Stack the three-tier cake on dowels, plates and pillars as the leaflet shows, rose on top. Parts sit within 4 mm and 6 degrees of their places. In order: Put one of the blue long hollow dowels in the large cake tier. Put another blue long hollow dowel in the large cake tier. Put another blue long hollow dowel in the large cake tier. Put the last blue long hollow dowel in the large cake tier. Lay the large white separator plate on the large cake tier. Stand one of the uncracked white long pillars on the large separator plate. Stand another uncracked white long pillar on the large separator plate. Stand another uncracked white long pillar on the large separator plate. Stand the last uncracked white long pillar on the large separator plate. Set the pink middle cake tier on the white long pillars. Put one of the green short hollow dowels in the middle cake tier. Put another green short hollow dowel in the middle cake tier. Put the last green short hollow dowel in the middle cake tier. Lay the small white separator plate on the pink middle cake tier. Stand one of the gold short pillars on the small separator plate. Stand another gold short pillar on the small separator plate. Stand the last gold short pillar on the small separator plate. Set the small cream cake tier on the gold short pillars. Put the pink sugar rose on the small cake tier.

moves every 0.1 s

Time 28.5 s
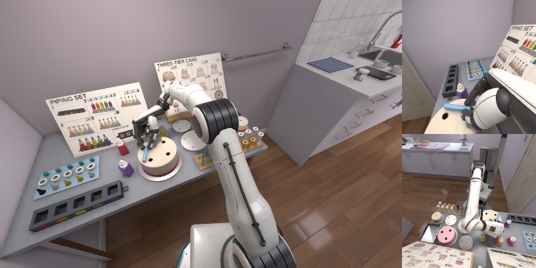C546 R435635363503571430400500496000t522551676i523581677m509564589r486560580l469559573e507564323

R502499490t500502499i500497499
R502499490t500501500i500499500m500499502r500500501l501499501
R502499490t500501500m500498504r500499503l501499503
R502499490m500498505r500499504l501498504
R502499490i500497499m500499504
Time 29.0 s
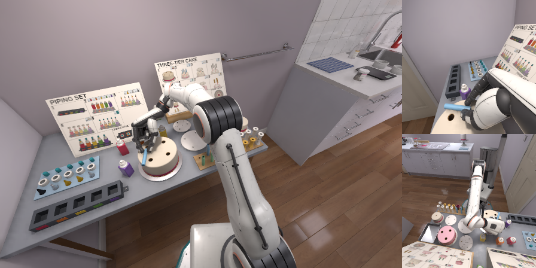C546 R436635358503571430400500496000t522551676i523582678m509562594r486559584l470558576e508560320

R502499490
R501500491t500502499m500500502r500500501l500500501
hold
R501499498
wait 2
Rt500501500i500499500
Rt500501500i500499500
Rt500499500i500501500
